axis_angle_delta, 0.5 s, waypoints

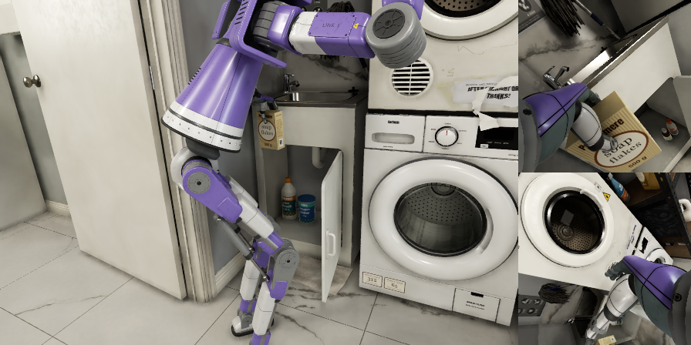R 396 -135 1303, 1 98 -18, 89 -9 -45, 96, tips 15 -12 123, 21 106 124, 4 106 125, -13 107 122. L 258 510 808, 21 11 -97, -85 -47 -24, 50, tips 15 -11 124, 20 -77 125, 4 -77 125, -13 -77 122. Camera -234 -1088 1140, 24 91 -34, 96 -27 -7

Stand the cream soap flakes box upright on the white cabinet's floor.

right position: 0.0 0.0 0.0; rotation: -0.13 -0.23 -0.97 0.1
left position: 1.0 0.8 -18.7; rotation: -0.16 0.24 0.96 6.9; gripper: 3.7; thumb: 0.1 -2.2 -0.3; index: 0.1 1.2 -0.2; middle: 0.0 0.4 -0.1; ring: 0.0 0.2 -0.1
